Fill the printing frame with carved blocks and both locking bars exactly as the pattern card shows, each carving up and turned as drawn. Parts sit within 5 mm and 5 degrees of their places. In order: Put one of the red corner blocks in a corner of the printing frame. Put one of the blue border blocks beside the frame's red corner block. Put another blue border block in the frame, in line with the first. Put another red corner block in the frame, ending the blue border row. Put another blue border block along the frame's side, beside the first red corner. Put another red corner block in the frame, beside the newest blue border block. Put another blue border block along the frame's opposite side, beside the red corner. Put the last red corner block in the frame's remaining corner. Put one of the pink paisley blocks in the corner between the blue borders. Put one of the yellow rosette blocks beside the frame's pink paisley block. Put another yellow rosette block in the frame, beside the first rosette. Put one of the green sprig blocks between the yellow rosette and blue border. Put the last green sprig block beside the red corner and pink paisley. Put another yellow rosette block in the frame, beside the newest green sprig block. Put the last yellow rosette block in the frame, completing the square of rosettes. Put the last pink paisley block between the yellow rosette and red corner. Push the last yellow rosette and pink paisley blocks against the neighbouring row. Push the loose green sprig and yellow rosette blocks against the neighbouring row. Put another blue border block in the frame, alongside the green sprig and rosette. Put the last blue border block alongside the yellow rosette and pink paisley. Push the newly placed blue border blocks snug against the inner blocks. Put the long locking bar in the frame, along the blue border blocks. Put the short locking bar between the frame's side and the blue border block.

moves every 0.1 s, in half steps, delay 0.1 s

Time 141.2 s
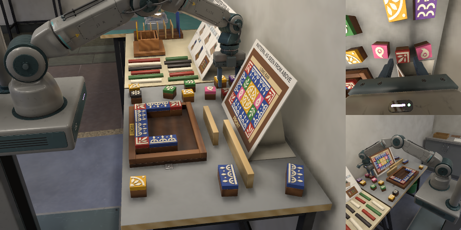C531 R551647545501599490600500509053e480554511

R500526500
R500512500
R500502500501500498500
hold
R500500500
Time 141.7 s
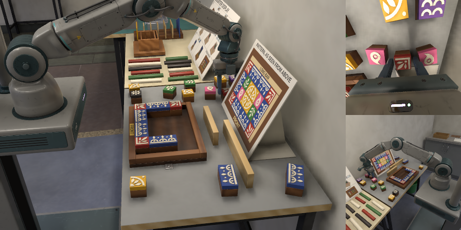C531 R551651545502600490600499509053e481555511

R500500500500500500460
R500500500500500500460
R500500500500500500460
R500500500500500500490
R500498500500500500490
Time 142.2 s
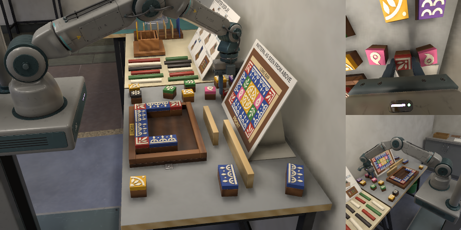C531 R551651545502600490600499509040e481555511

R500498500500500500490
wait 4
R498482499
R498462499
R489442498
R473438495
R435440489
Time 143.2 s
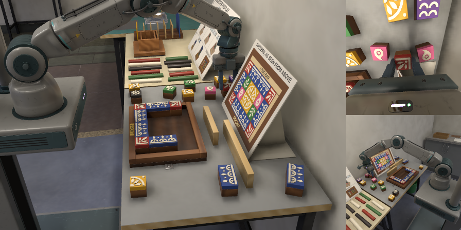C531 R549643545502600490600499510040e478547510

R399452482
R373466473499506502500
R362480464499516502500
R367492452500530503500
R379496444500544503500
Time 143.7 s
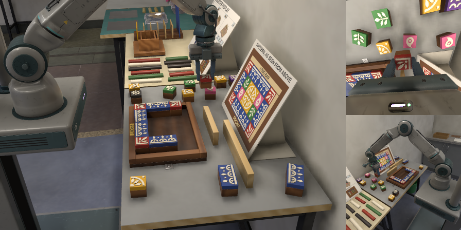C531 R522634538502599490600499502040e461521504

R397498436500554503500
R412498430499560502500
R429500420500562500500
R444502412500562500500
R461502404499562502500
